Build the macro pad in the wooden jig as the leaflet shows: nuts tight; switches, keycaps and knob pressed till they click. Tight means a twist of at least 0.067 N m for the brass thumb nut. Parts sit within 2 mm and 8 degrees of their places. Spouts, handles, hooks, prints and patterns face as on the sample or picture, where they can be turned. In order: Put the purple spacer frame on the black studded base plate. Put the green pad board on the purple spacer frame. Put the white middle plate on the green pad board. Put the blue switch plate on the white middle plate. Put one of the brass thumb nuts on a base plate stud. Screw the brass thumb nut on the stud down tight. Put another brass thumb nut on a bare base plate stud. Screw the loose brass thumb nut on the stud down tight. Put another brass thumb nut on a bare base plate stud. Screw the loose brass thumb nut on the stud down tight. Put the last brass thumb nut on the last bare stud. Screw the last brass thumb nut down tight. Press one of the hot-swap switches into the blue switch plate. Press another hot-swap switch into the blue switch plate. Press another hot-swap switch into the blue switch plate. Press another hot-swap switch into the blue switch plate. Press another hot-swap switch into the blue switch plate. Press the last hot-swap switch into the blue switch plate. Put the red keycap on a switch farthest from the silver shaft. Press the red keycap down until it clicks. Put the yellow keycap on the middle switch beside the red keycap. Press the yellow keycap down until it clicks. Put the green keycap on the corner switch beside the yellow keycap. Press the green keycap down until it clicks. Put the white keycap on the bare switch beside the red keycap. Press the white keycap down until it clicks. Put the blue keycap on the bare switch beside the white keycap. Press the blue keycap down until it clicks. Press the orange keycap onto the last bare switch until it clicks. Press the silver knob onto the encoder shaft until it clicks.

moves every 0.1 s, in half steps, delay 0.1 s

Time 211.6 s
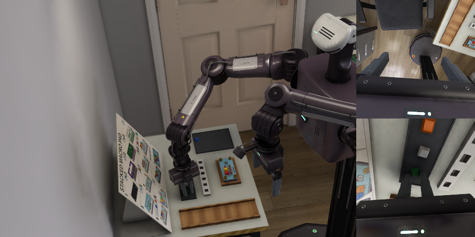C540 R479881583508598484589500545017e514776645 L543775500500600500466500594110e615705475

hold
hold
hold
hold
R504496501
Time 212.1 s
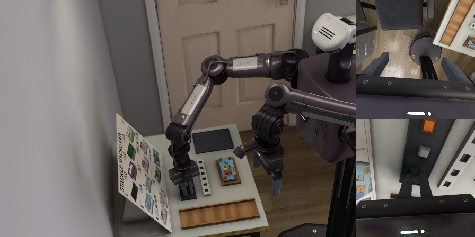C540 R479881583508599485589500545015e514776645 L543775500500600500466500594110e615705475

R504492501
R500488500
R502484501
R506466502
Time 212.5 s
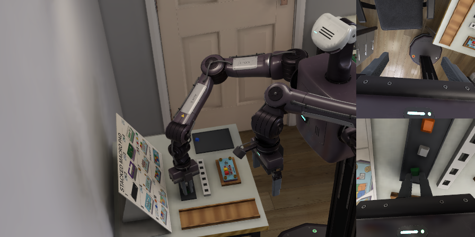C540 R479879583508599485589500545015e514776646 L543775500500600500466500594110e615705475

R514450509500502500500
R543448528500510500500
R575458549500518500500
R593476563500522500500e546486594
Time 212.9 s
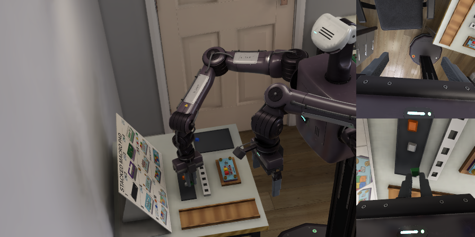C540 R485869587507599484592500540015e516772653 L543776500500600500466500594110e615705475

R602492570500524500500e552492588
R604500569500526500500e561498585
R600502563501524498500
R582508551501520498500
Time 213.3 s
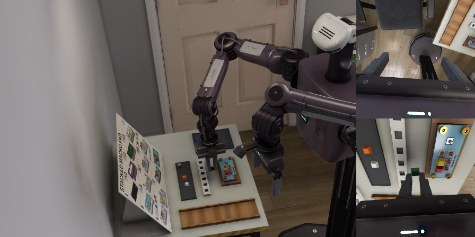C540 R507867603503599483598501521015e529770675 L543775500500600500466500594110e615706475

R560514536500514500500
R534518519
R513518506501502498500
R502512501
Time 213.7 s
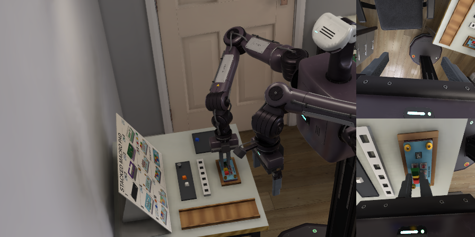C540 R518870609502599483599501513015e539770685 L543775500500600500466500594110e615705475

R500502500500500500500
hold
hold
hold
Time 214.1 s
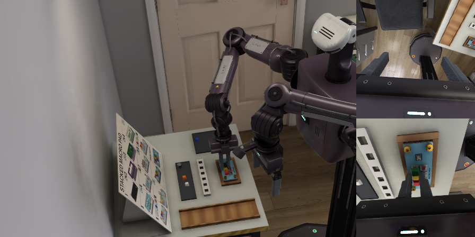C540 R518872610502599483599500513015e539771684 L543775500500600500466500594110e615705475

hold
R501504498
R501506498
R502506501
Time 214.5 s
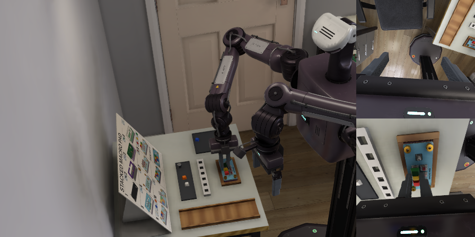C540 R518873610502599483599500513015e538771684 L543775500500600500466500594110e615705475

R502504501
R503502499
R503500499
R503500499
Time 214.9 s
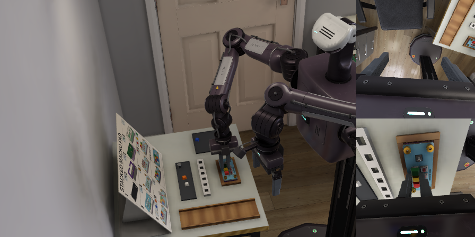C540 R518873610502599483599500513015e538771684 L543775500500600500466500594110e615705475

R502500501
R502500501
R502500501500502500497
R503500499500502500496
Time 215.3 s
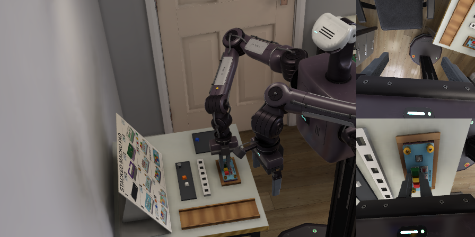C540 R518874610502599483599500512014e538771684 L543775500500600500466500594110e615705475

R503500499500500500509
R502500501500500500509
hold
hold
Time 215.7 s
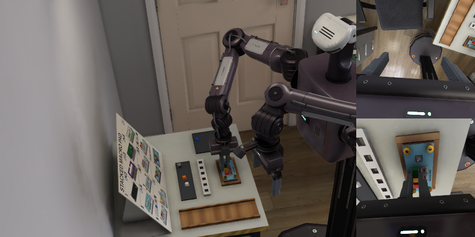C540 R518874610502599483599500512010e538771684 L543775500500600500466500594110e615705475

hold
hold
R502494501
R502490501
hold
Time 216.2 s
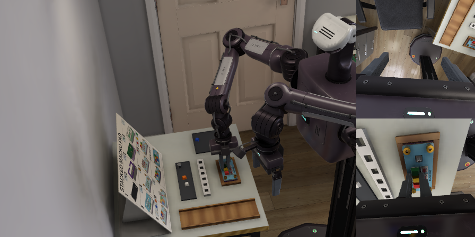C540 R518874610502599483599500512014e538771684 L543775500500600500466500594110e615705475

R503498499
hold
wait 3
R503498497
R501496496
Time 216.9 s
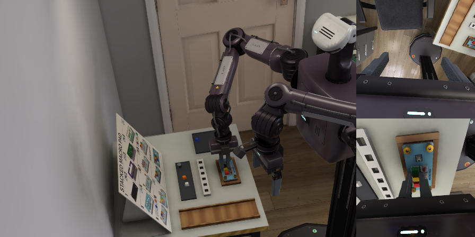C540 R518873610502599483599500512013e538771684 L543775500500600500466500594110e615705475

hold
R503500499
hold
hold
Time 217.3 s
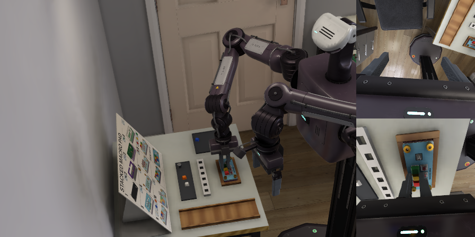C540 R518873609502599483599500512013e538771684 L543775500500600500466500594110e615705475

hold
hold
R502500501
R502502501
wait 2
R503498499500500500497
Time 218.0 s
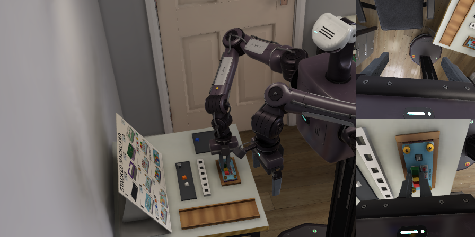C540 R518874609502599483599500512013e538771684 L543775500500600500466500594110e615705475

R503498499500500500496
hold
hold
hold
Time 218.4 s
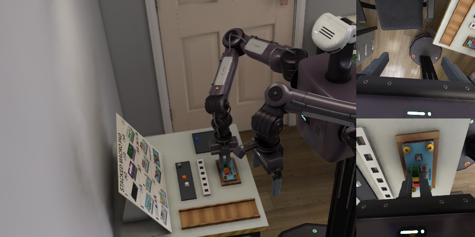C540 R518873609502599483599500512013e538771684 L543775500500600500466500594110e615705475

R502500501499500502504
hold
R503498499500500500500
R503498499
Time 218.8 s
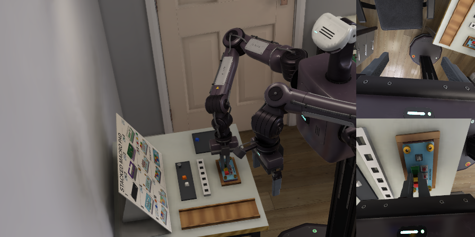C540 R518874609502599483599501512013e538771684 L543775500500600500466500594110e615705475

hold
hold
R502496501
R502492501
R503494499
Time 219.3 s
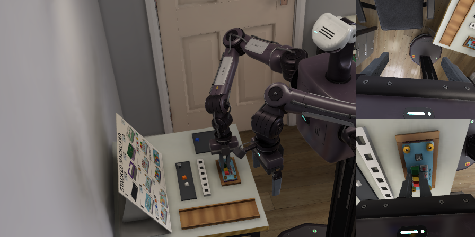C540 R518873609502599483599500512013e538771684 L543775500500600500466500594110e615705475

hold
R503500499
R501500498
hold
R502500501
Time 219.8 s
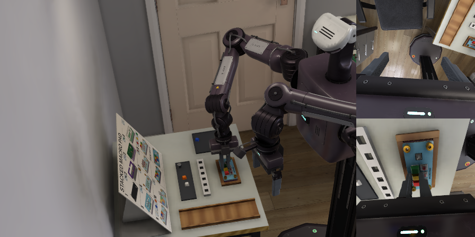C540 R518873609502599483599500512013e538771684 L543775500500600500466500594110e615705475

hold
R502502501
hold
R503500499
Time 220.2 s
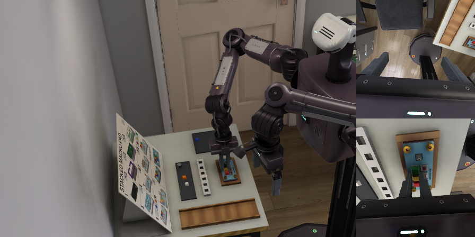C540 R518873609502599483599500512013e538771684 L543775500500600500466500594110e615705475

R503498499
hold
R502498501500500500505
hold
hold
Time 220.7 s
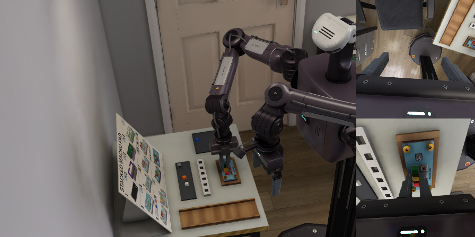C540 R518873609502599483599500512013e538771684 L543775500500600500466500594110e615705475

hold
hold
R503496499
R501494498
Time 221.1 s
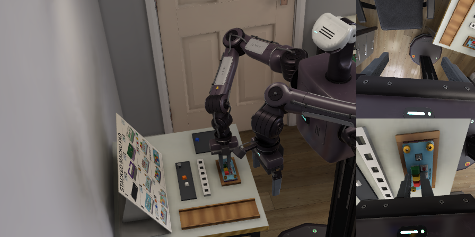C540 R518873609502599483599500512018e538771684 L543775500500600500466500594110e615705475

R491494501
R483496501
R487502500
R496506499
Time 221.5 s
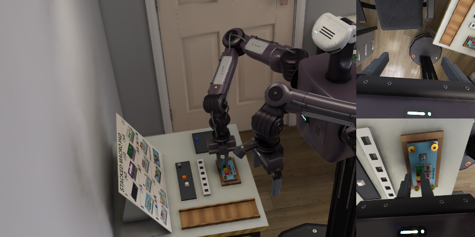C540 R515873609502599483599500512018e538771684 L543775500500600500466500594110e615705475

R503508499
R502508501
R502508501
R502510501
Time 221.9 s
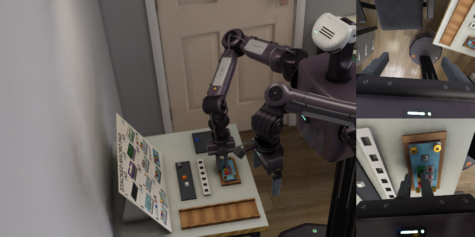C540 R515874609502598483599500512018e537772683 L543775500500600500466500594110e615705475

R502514501
R502518501
hold
hold
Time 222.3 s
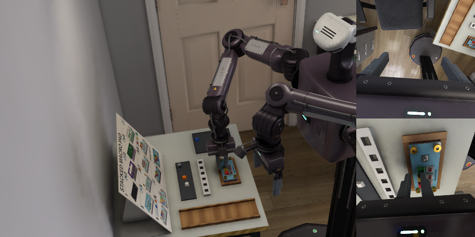C540 R515874609502599483599500512018e537772683 L543775500500600500466500594110e615705475

R502520501
R502522501
R504524501
R504526501
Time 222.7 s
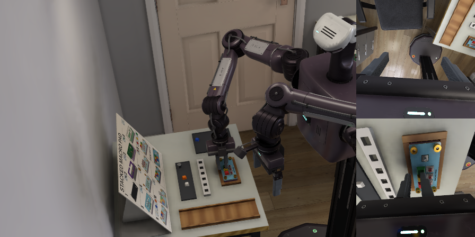C540 R515874609502599483599500512018e536772682 L544775500500600500466500594110e614705475

hold
hold
hold
R504512501
